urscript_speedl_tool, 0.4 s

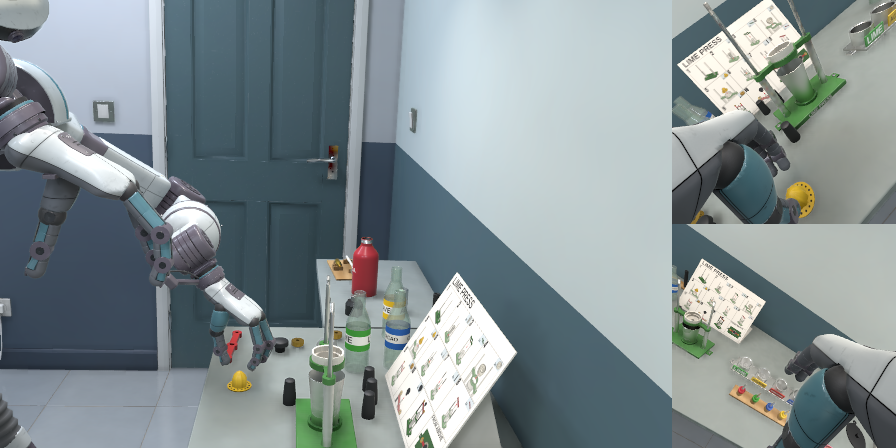R -270 257 761, 0 100 0, 100 0 6, 119, tips 21 -14 152, 30 130 154, 6 130 155. L -177 635 1305, 0 100 0, -98 0 20, 41, tips 22 -28 153, 30 -89 154, 6 -91 154. Base. Camera 702, 1 25 97, 100 -4 0

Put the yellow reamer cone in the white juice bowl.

speedl(in_tool([0.000, 0.000, 0.000, 0.00, 0.00, 0.00]), a=5) # right
rq_move(0) # right
set_thumb([0.000, 0.000, 0.000]) # right
set_index([0.000, 0.000, 0.000]) # right
set_middle([0.000, 0.000, 0.000]) # right
speedl(in_tool([-0.001, 0.000, 0.026, 0.00, 0.00, 0.00]), a=5) # left
rq_move(159) # left
set_thumb([0.000, 0.000, 0.000]) # left
set_index([0.000, 0.000, 0.000]) # left
set_middle([0.000, 0.000, 0.000]) # left
set_base([0.000, 0.000, 0.000])
